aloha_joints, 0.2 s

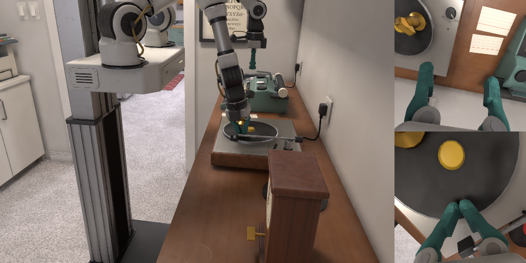R joints -49 55 -25 120 115 21 27, 392 -29 94, 22 13 -97, 95 -26 18, 0. L joints 2 20 -5 120 3 40 -9, 413 222 271, 0 0 -100, 0 100 0, 72. Torso joints 773. Camera 404 -990 502, -16 90 -40, 99 17 0
[0.040, 0.356, -0.089, 2.092, 0.050, 0.693, -0.164, 1.00, -0.853, 0.968, -0.433, 2.101, 2.005, 0.358, 0.474, 0.00, 0.773]

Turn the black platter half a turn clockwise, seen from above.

[0.040, 0.356, -0.089, 2.092, 0.050, 0.693, -0.163, 1.00, -0.855, 0.979, -0.432, 2.095, 2.016, 0.361, 0.469, 0.00, 0.773]
